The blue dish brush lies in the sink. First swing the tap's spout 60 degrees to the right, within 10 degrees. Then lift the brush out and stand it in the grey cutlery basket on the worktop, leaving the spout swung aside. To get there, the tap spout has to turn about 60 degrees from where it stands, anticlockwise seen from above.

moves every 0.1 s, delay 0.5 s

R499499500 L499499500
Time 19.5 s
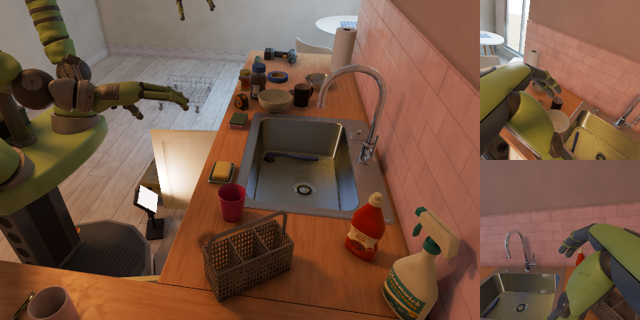C537 R456595421551567554586459470118t515472641i523610644m506610644e320532402 L464576577557566451426514434118t515527641i523390644m506390644e319534580

hold
Le499503508
Le498505513
Le498507517
Le498507517
Le499508518
Le499508518
L502500498t500496501i500504500m500504500e503506515
L510502495t500491502i500510500m500510500e511499507
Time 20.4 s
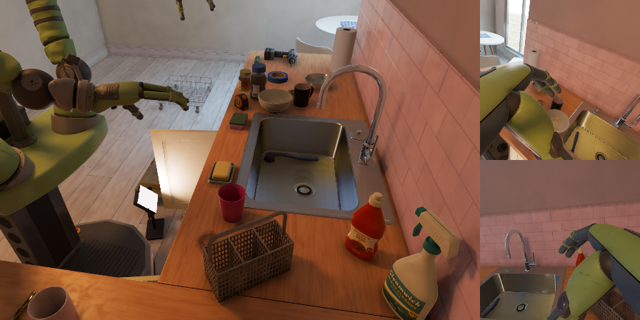C537 R456595421551567554586459470118t515472641i523610644m506610644e320531402 L464576577557566451426514434118t515527641i523390644m506390644e319535581

L522506489499499500500t500488501i500512500m500512500e524491496
L536510482t500491503i500512500m500512500e541483485
L548514475498498501500t500488501i500512500m500512500
L556517470497498501500t500487501i500512500m500512500
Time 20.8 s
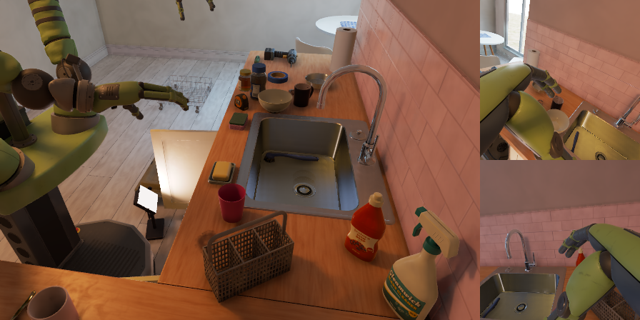C537 R456595421551567554586459470118t515472641i523610644m506610644e320532402 L464576577556566451426514434118t515527641i523390644m506390644e318537587

L558520468i500510500m500510500e566485476
L555521469497498500500t500497500i500505500m500505500e564492483
L552520470497498500500i500503500m500503500e560498491
L550519469497498500500t500501499m500501500
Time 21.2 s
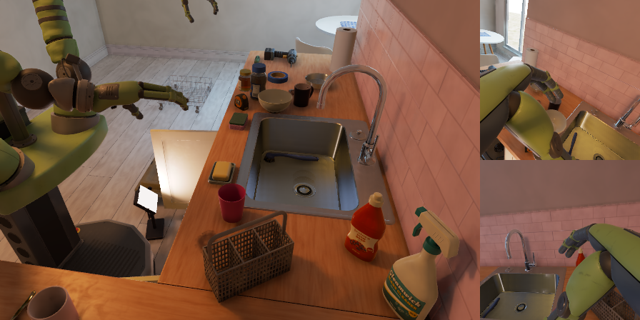C537 R456595421551567554586459470118t515472641i523610644m506610644e320531402 L472578573557566451427513433095t515515644i523405644m506405644e324535587

L551520468497498500500t500505498m500501500
L553521465497498500500t500501499
L554522463497498500500t500494500
L554523461497498500500t500493502i500506499m500504499
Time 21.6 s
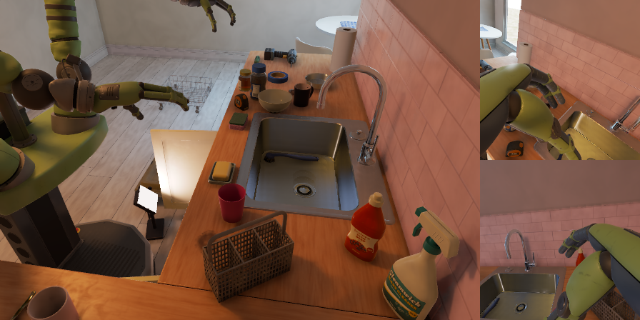C537 R456596421551567554586459470118t515472641i523610644m506610644e320531402 L491585563557566451428510431075t515506645i523416644m506416644e345530580

L553524460497498500500t500499500i500499500m500501500
L552525458497498500500t500499500i500498500m500499500
L551526458497497500500
L550528457
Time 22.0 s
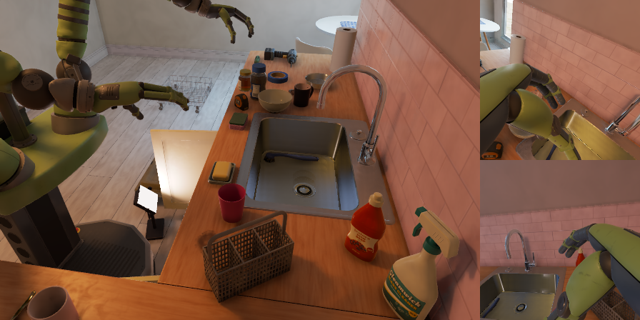C537 R456595421551567554586459470118t515472641i523610644m506610644e320532402 L508592552557565450429507430075t515507644i523417644m506417644e365532581

L549529456498498500500
L548529455498498500500
L546530454497498500500
L545530454
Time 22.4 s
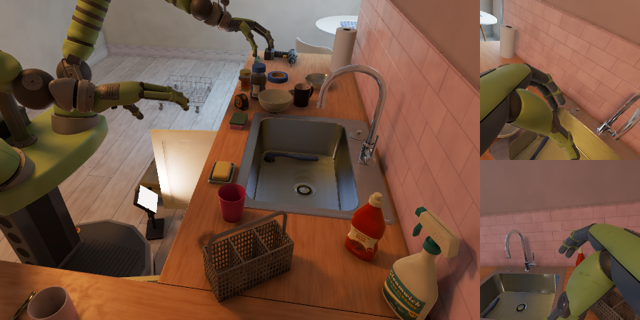C537 R456595421551567554586459470118t515472641i523610644m506610644e320532402 L526600539557564448431504428070t515503644i523417644m506418644e387539582

L544530453498498500500
L541527454
L538523454
L530518461499499499500
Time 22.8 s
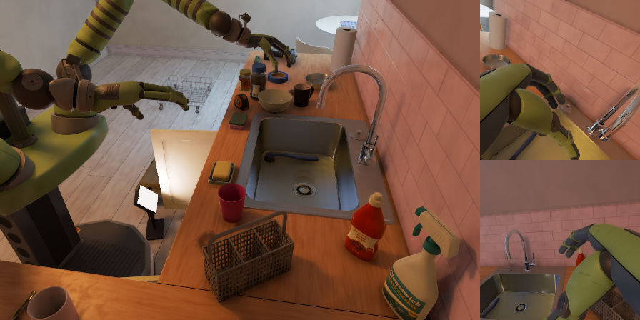C537 R456595421551567554586459470118t515472641i523610644m506610644e320532402 L540609527558563448432503427070t515502645i523417644m506417643e407550578

L522512469
L513507481
L506502490
hold
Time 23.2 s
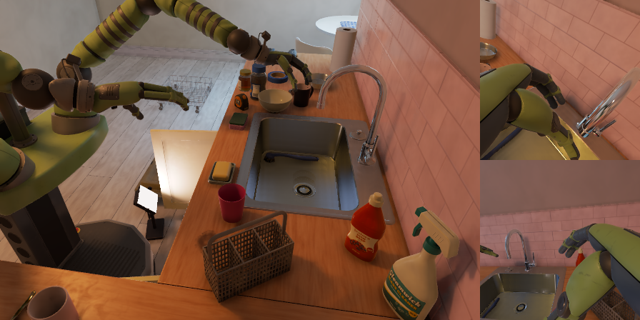C537 R456595421551567554586459470118t515472641i523610644m506610644e319532402 L557620510559562448433500425070t515502645i523417644m506417643e424564568

hold
hold
hold
hold
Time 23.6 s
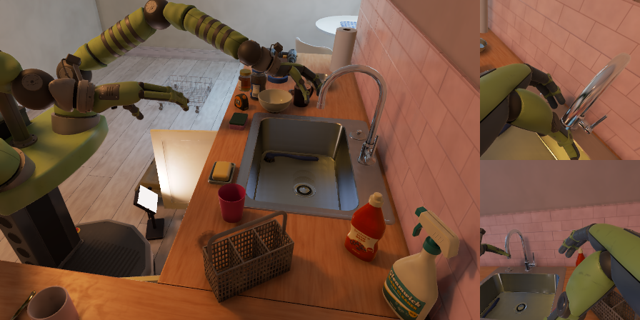C537 R456595421551567554586459470118t515472641i523610644m506610644e319532402 L565624500559562448434500425070t515502645i523417644m506417643e432573558

hold
L498498501
hold
hold
L498498501
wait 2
L498499495
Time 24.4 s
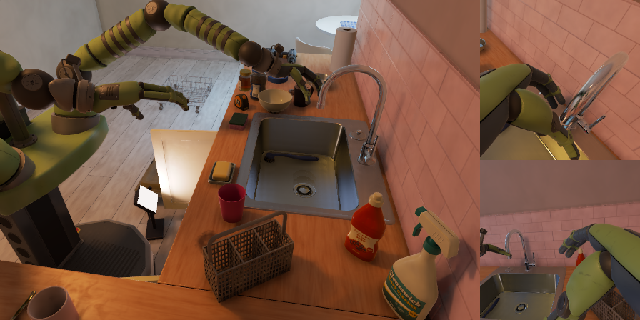C537 R456595421551567554586459470118t515472641i523610644m506610644e319532402 L565624499559561448434500425070t515502645i523417644m506417643e433574557

L497499489
L495499481499502499500
L493499474499503499500e503504493
L492499468497505497500
L493500462496505496500i500502500
L496501461495505495500
L498501460495506495500
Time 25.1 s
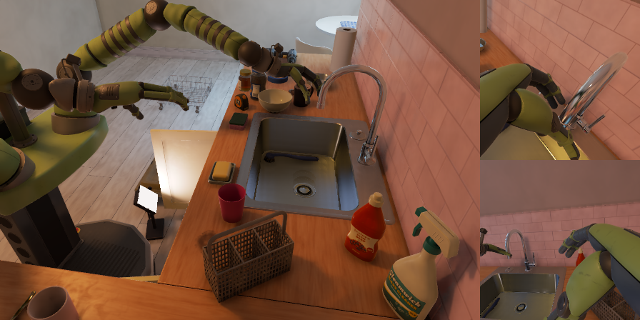C537 R456595421551567554586459470118t515472641i523610644m506610644e319532402 L564624498559561448434500425070t515502645i523417644m506417643e433574557

L501501462494506494500i500503500
L503501463493506493500i501504500
L506501463492505493500
L509501465492505493500i500505500
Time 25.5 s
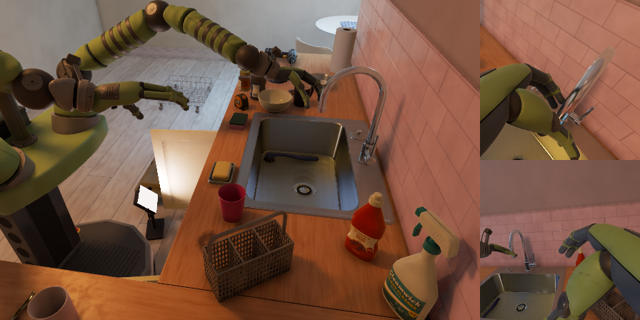C537 R456595421551567554586459470118t515472641i523610644m506610644e320531402 L563624489559559444431500427071t515502645i523415644m506417643e433575554

L511501466492505493500
L513501468492505493500e513534483
L516501469491505492500e514541484
L518502473491505492500e515546484
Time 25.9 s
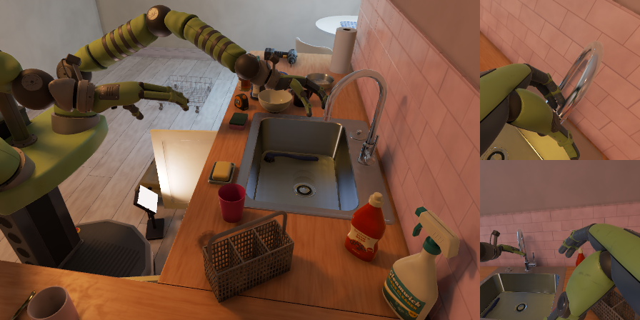C537 R456595421551567554586459470118t515472641i523610644m506610644e320531402 L563624476559551437427500432071t515502645i523415644m506417643e435578549

L517502478492504493500e513543483
L514502484493503495500i501498500e509536485
L509500491
Li500497501
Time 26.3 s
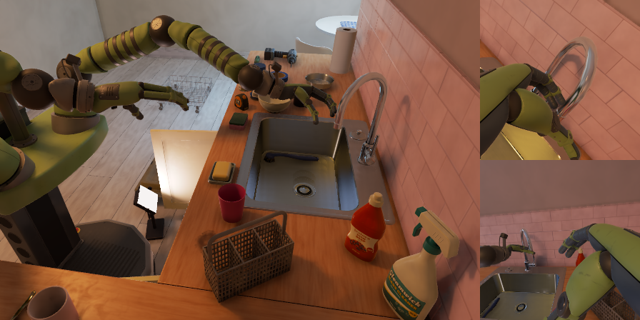C537 R456595421551567554586459470118t515472641i523610644m506610644e319531402 L567624464558541430423500436069t515502645i523419644m506417643e439586544

L501499499499500499500i500496501
Li500495501
Li501494500
hold
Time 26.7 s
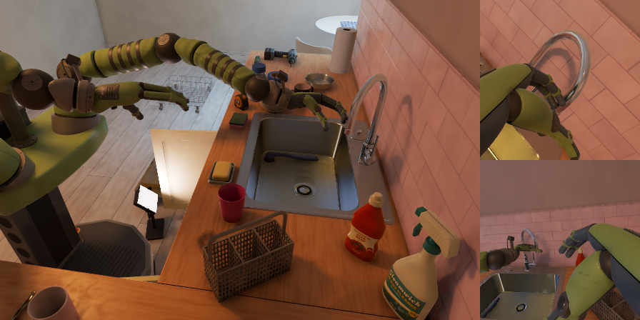C537 R456595421551567554586459470118t515472641i523610644m506610644e319532402 L572624456557530424420500440068t515502645i523421643m506417643e443599539

R496499496500501500500 L497500506i501494500
R490499489500502500500 L491501513i500494500e502498521
R483499479500503500500 L486506523501498503500e502499536
R475499470500504500500 L481513532503496506500i500499500e501498544
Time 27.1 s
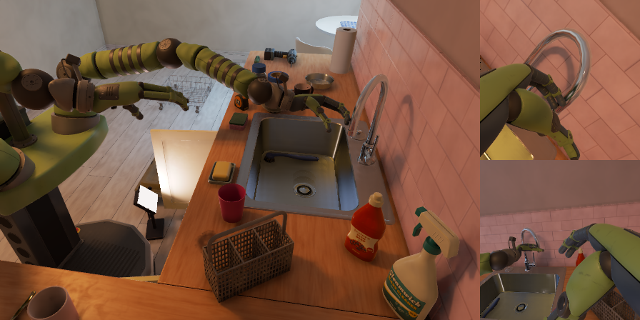C537 R456595421551567554586459470118t515472641i523610644m506610644e319531402 L573624454557528423420500440068t515502645i523421644m506417643e443601537

R471499464500505500500 L483522538505494510500i500503500
R468500461500506500500 L488531540506492513500
R468499459500506500500 L493536539507491516500
R468499459500506500500 L495539539507490517500
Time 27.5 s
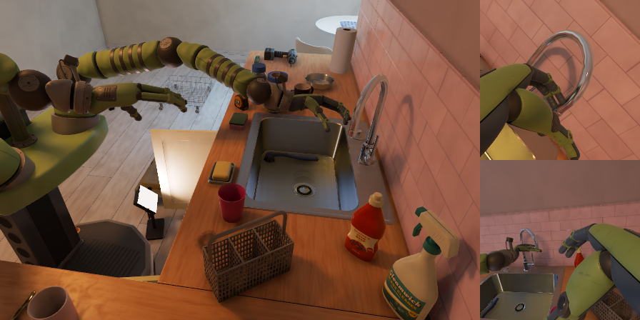C537 R455596419551567554586460469118t515472641i523610644m506610644e318531402 L572625456558528423420500440071t515502645i524414644m506417643e443601540

R468500459500506500500 L496538540508489517500
R468499459500506500500 L494537540508489517500
R468499459500506500500 L493536540508489518500
R468499459499506500500 L491536541508489518500
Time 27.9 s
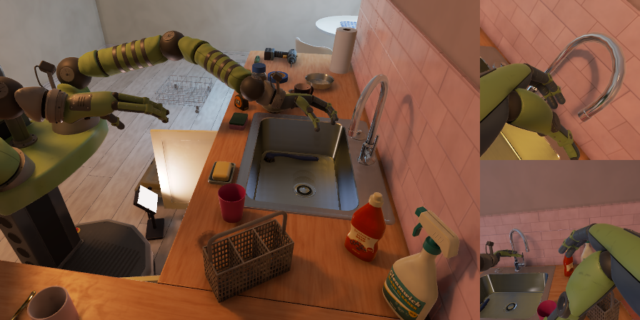C537 R447596409554567551584460464118t515472641i523610644m506610644e310532401 L568631467559536428424496435070t515502645i523416644m506417643e443599552

R468500460499506500500 L490535541507489518500
R468499460500506500500 L489534542507489517500
R471500463500506500500 L488533542507489517500
R475499468500505500500 L486532543507489517500
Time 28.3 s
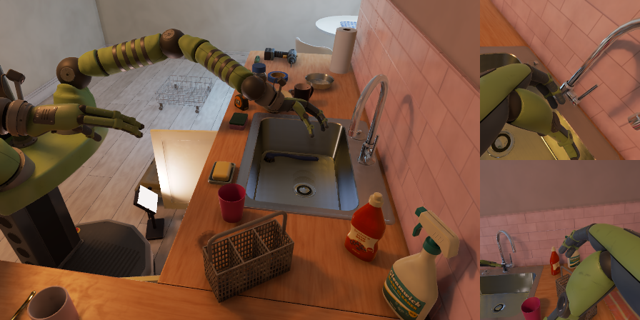C537 R436595394558567547581459458118t515472641i523610644m506610644e301532401 L567647482559554440435487425070t515502645i523417644m506417643e443598555

R482499478 L485531544507489518500
R489499487 L483529545507489518500
L482528545507489518500
L481527545507489517500
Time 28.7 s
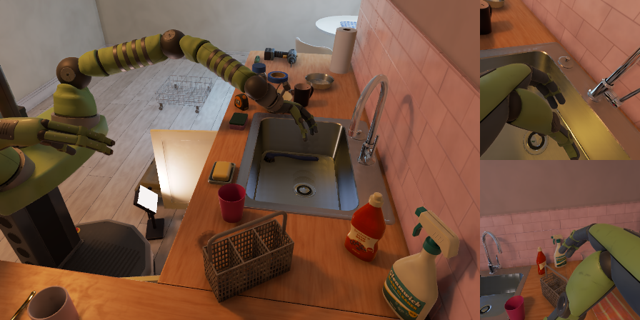C537 R427596380561567543578459453118t515472641i523610644m506610644e294533402 L564659496553570452448482416070t515502645i523417644m506417643e443599556

L479527545506489517500
L478526546506489517500
L476525547506489517500
L475524547506489517500e502516507
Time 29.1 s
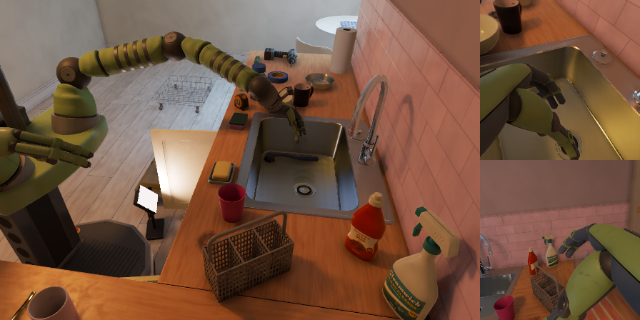C537 R421595373562567540576459450118t515472641i523610644m506610644e290533403 L559670511543583464463480409070t515502645i523417644m506417643e444602558

L474523547506489516500
L473523547506489516500
L475528543505490515500
L478536535505491513500
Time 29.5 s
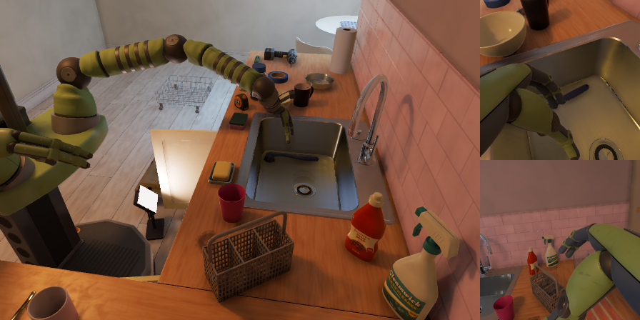C537 R421596372562567540576459450118t515472641i523610644m506610644e290533403 L551680526530592474478480404070t515502645i523417644m506417643e444604559

L484540525503493510500
L490538514502496506500
L496527506
hold
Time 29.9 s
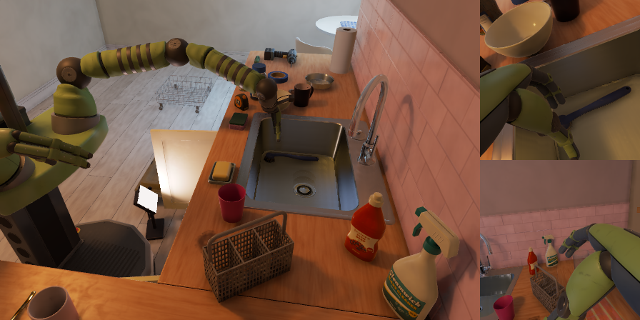C537 R421596373562567540576459450118t515472641i523610644m506610644e290533403 L543688542516597483494484401070t515502645i523417644m506417643e445609562

hold
hold
L499499500
L499499500500500500500
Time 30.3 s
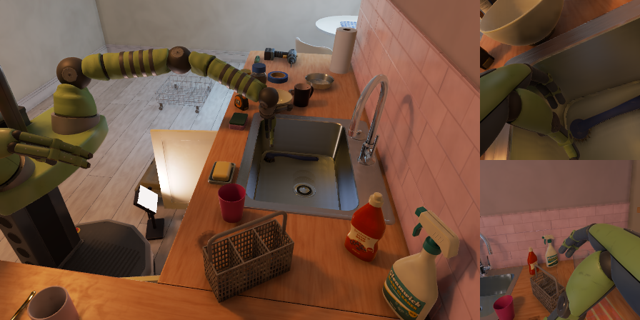C537 R421596373562567540576459450118t515472641i523610644m506610644e290533403 L537699549507599487502487401070t515502645i523417644m506417643e446616562

hold
hold
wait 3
R498498501
hold
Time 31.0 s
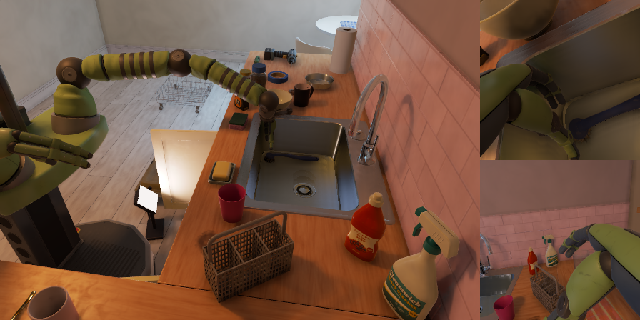C537 R421596373562567540576459450118t515472641i523610644m506610644e290533403 L537703550506599488503488401070t515502645i523417644m506417643e446619561

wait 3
L499505500t500495501i500505500m500505500
L500512500t500494502i499504500m500502500
L501524499t500498500i500502500
L501532498500501500500t500497501i500503500m500501500
L501535498t500489502i500508499m500505499e501531488
L501532498t500498500i500502500m500501500
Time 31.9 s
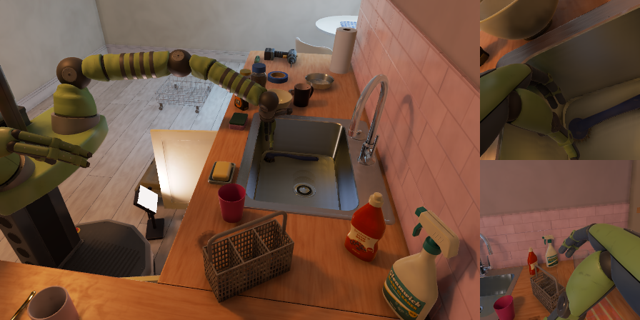C537 R421595373562567540576459450118t515472641i523610644m506610644e290533403 L537703550506599488503488401070t515502645i523417644m506417643e446619561

L500526498t500503498i500498500m500500501
L500520498m500499501
Lt500503499
L499506499
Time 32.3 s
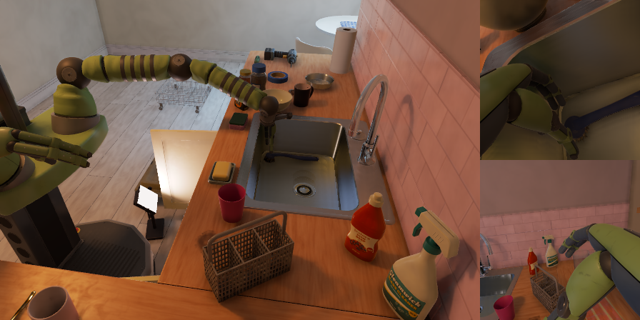C537 R421595373562567540576459450118t515472641i523610644m506610644e290533403 L538710549506599488502487401062t515497646i523421644m506419644e446623558

hold
Lt500497500i500502500m500503499
Lt500495501i500505501m500505500
Lt500495500i500504500m500505500
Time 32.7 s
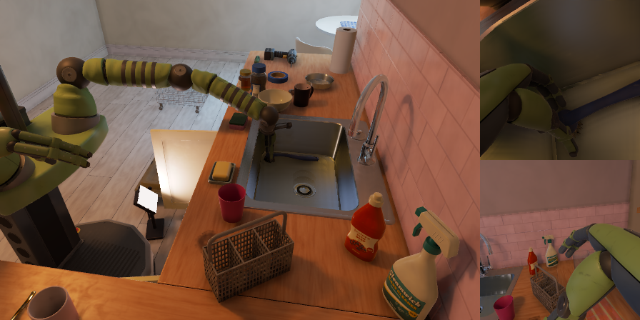C537 R421595373562567540576459450118t515472641i523610644m506610644e290533403 L538719549505599488502488401058t515495646i523422643m506421644e446631555

Lt499495500i500505500m500505500
Lt499495500i500506500m500505500
Lt500495500m500505500
Lt500501500i500501500m501500500
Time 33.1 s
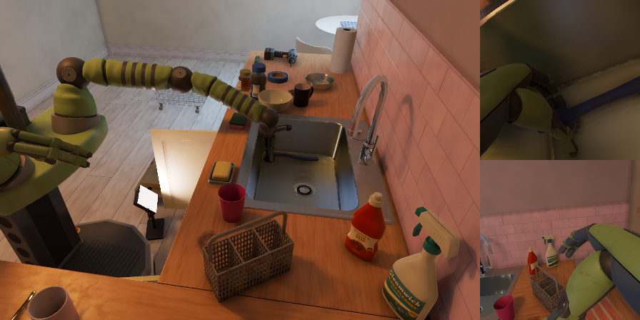C537 R421595373562567540576459450118t515472641i523610644m506610644e290533403 L538721549505599488502488401058t515495646i523422643m506422644e446633554

Lt500491501i499505498m500503499
Lt501481501i499511496m500506497
Lt501472500i498516495m500509497
Lm500509497
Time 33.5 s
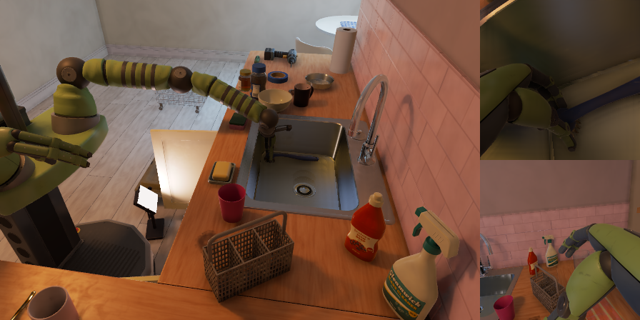C537 R421595373562567540576459450118t515472641i523610644m506610644e290533403 L538721548506599488502488401044t515487646i523429644m506428644e446633554

Lt502474500i498516496m500511497
hold
hold
L500490500
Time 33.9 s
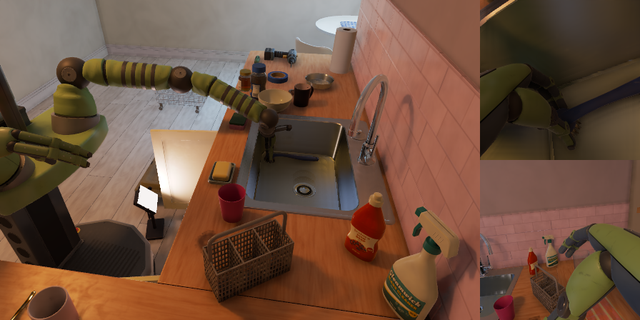C537 R421595373562567540576459450118t515472641i523610644m506610644e290533403 L538721548506599488502488401041t515486647i523431643m506429644e446633554

L501479499501501500500
L501463493503503500500
L499452486506506500500
L497451476510511501500
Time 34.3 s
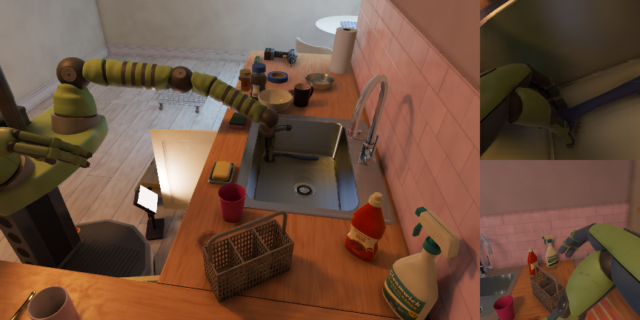C537 R421595373562567540576459450118t515472641i523610644m506610644e290533403 L538721549505599488502488401039t514484647i523431644m506428644e446633554

L495455469514515501500e500471484
L493460462516518502500
L492462461517519501500
L492463460517519501500t504475500
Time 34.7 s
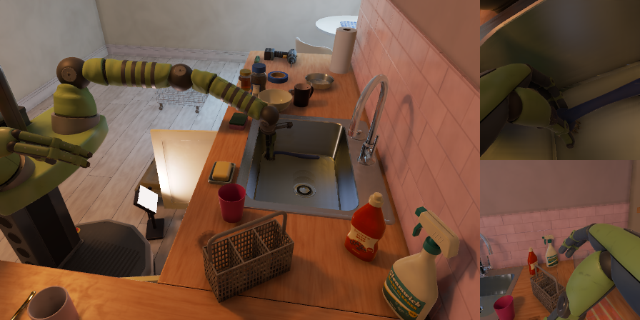C537 R421595373562567540576459450118t515472641i523610644m506610644e290533403 L539716548505599489501489401039t514483647i523431644m506428644e447629554

L491463460518519501500
L491463460518519502500
L491463460517519502500
L491464461517519501500e494480474
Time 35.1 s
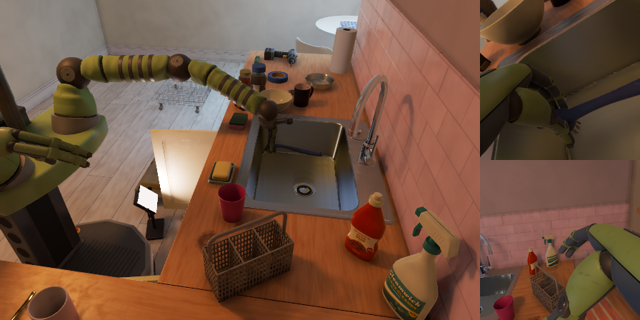C537 R421595373562567540576459450118t515472641i523610644m506610644e290533403 L538701540503600501486502401039t514483647i523431644m506428644e447619551

L491464461517519501500e493482476
L490465460517519501500
L490465460517519502500
L490465461517519501500
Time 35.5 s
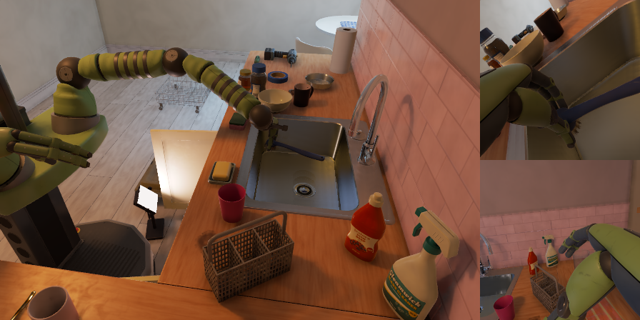C537 R421595373562567540576459450118t515472641i523610644m506610644e290533403 L535689528504598520465520408039t515484647i523431644m506429644e445610542

L490465462517519501500
L490465462517519501500
L490465462518519501500
L490465462518519501500e488482481
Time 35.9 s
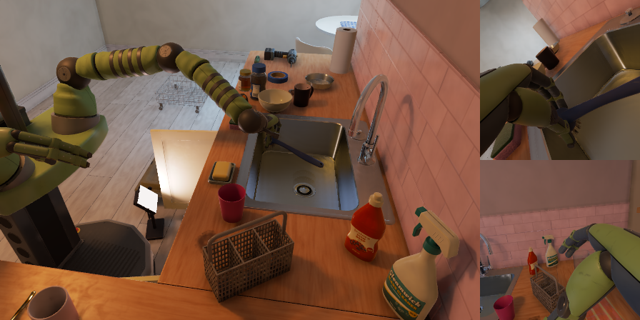C537 R421595373562567540576459450118t515472641i523610644m506610644e290533403 L533678516509592537447536423039t515484647i523431644m506429644e443604534

L489466462517519502500e489483483
L489465463517519502500
L490465463517519501500
L489465463517520501500
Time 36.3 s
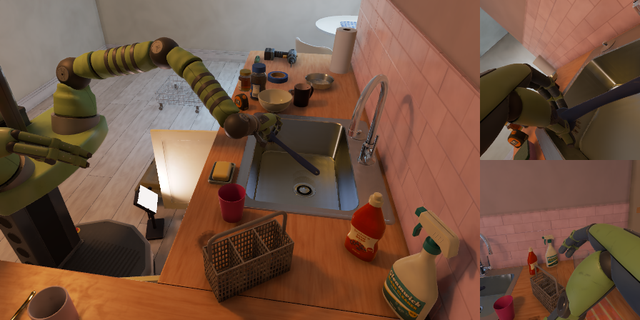C537 R421595372562567540576459450118t515472641i523610644m506610644e290533403 L530666503517584552432548445039t515484647i523431644m506429644e440597526

L489466462517520501500
R499499501 L488464462517519501500
L488465461516519501500
L487464459516520500500e486480491
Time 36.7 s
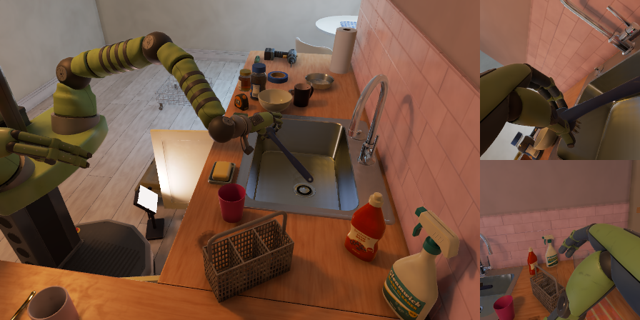C537 R421595372562567540576459450118t515472641i523610644m506610644e290533403 L528655491528573563422555471039t515484647i523431644m506429644e436591520

L487464459516520500500e486481493
L486465458516520500500e486481494
L485464457516520499500e485481494
L485464456515521499500
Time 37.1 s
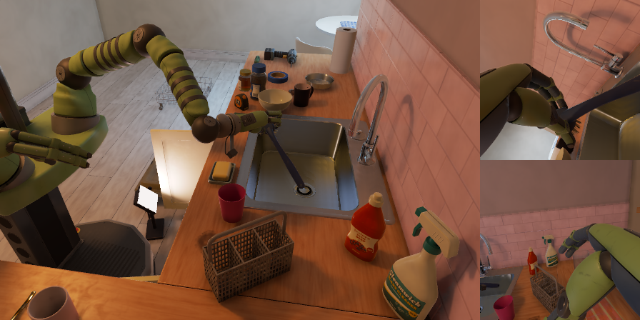C537 R421595372562567540576459450118t515472641i523610644m506610644e290533403 L525643479542560568418557500039t515484647i523431644m506429644e431583515

L484463455515521499500
L484462454514521499500
L484463453514521498500
L483463452514521498500
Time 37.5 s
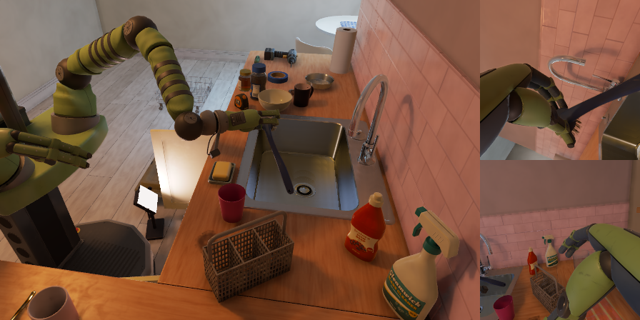C537 R421595372562567541576459450118t515472641i523610644m506610644e290533403 L523632467555549568420554525039t515484647i523431644m506429644e426577513

L483463452514521498500
L483462451513521498500
L483462450512521498500
L482461450512521498500
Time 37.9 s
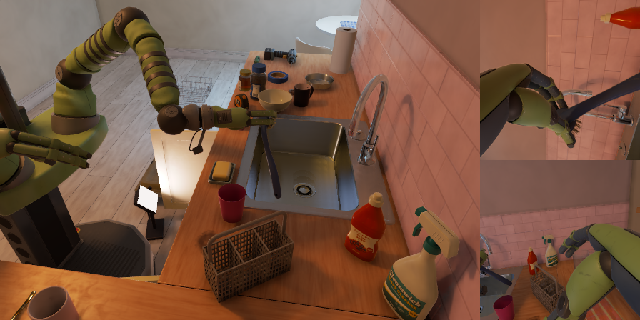C537 R421595372562567540576459450118t515472641i523610644m506610644e290533403 L518619450572536560431547555039t515484647i523431644m506429644e421570511

L482461449511522497500e491492498
L481462448511522497500e493494497
L482463448511522497500
L482463449510521497500
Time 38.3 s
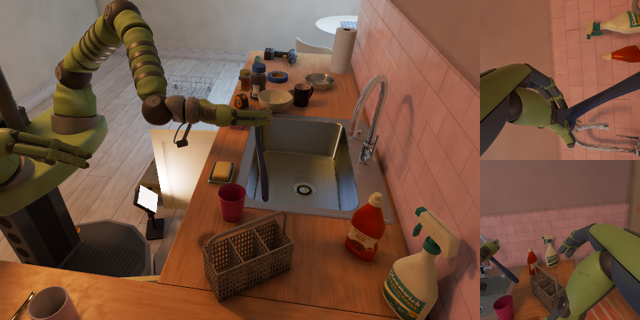C537 R421595372562567540576459450118t515472641i523610644m506610644e290533403 L514606433585526546447537576039t515484647i523431644m506429644e416565509

L483465452509520497500
L486471460507516498500
L489478470505512498500
L493486483503508499500
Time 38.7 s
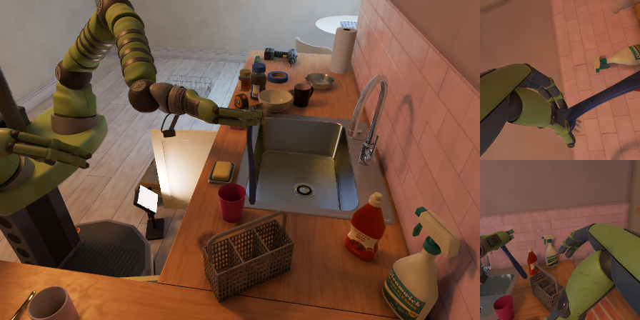C537 R421595372562567540576459450118t515472641i523610644m506610644e290533403 L509594415594519527468527591039t515483647i523431644m506429644e412562508

hold
hold
hold
hold
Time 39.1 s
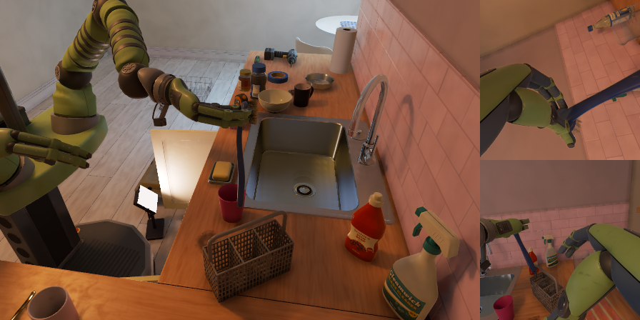C537 R421595372562567540576459450118t515472641i523610644m506610644e290533403 L504583397599514508490517598039t515483647i523431644m506429644e410561505

hold
hold
hold
L500499503
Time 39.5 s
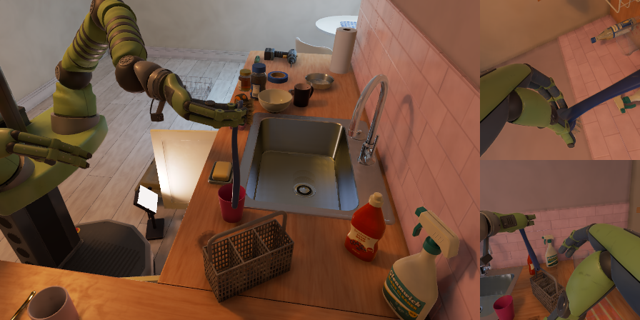C537 R421595372562567540576459450118t515472641i523610644m506610644e290533403 L502580392599513501497515599039t515483647i523431644m506429644e409561504

hold
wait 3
L500508500
L501518498501499499500
L502534495502499497500
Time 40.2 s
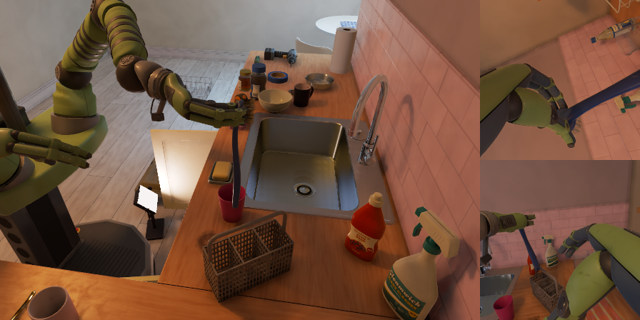C537 R421595372562567540576459450118t515472641i523610644m506610644e290533403 L503580392599513501497515599039t515483647i523431644m506429644e409561505

L503545493502499496500
L504554491503500495500
L505557490503500495500
L505558490503500496500
L505557491502500497500
